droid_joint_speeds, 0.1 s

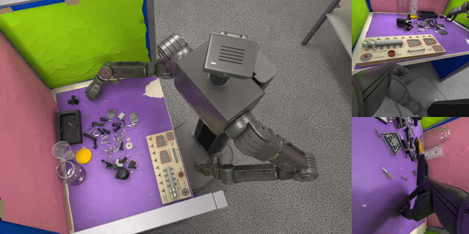R joints -12 14 39 86 53 -51 -95, 370 -505 12, 26 -42 -87, 85 52 0, 13, tips 12 21 105, 12 58 106, 6 36 62, -9 33 56, -18 33 50. L joints -48 41 -17 126 45 -42 19, 119 127 41, -48 -49 -73, -88 30 38, 81, tips 13 10 103, 18 -89 104, 3 -90 105, -11 -90 102, -24 -88 86. Torso joints 806. Base. Camera 457 249 1385, -25 -26 -93, -79 61 4

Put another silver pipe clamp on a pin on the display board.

[0.00, 0.00, 0.00, 0.00, 0.00, 0.00, 0.00, 1.00, 0.000, -0.010, -0.005, 0.000, 0.000, 0.000, 0.000, 0.000, 0.000, 0.000, 0.000, 0.000, 0.000, 0.000, 0.000, 0.00, 0.00, 0.00, 0.00, 0.00, 0.00, 0.00, 0.00, 0.000, 0.000, 0.000, 0.000, 0.000, 0.000, 0.000, 0.000, 0.000, 0.000, 0.000, 0.000, 0.000, 0.000, 0.000, 0.000, 0.000, 0.000, 0.00]
